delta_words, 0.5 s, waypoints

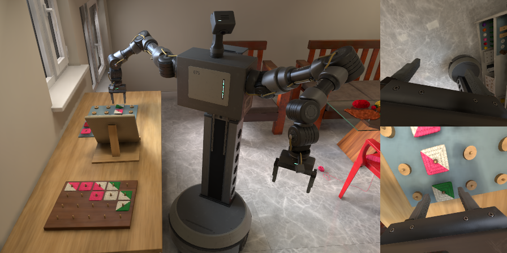R -474 889 1820, 0 100 0, -100 0 -9, 68. L 373 717 813, 0 100 0, -88 0 47, 110. Base. Camera 947, 1 51 86, 100 -1 0

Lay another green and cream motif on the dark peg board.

R right 2 down 5 away 8 tipaway 0 L right 0 B500500500
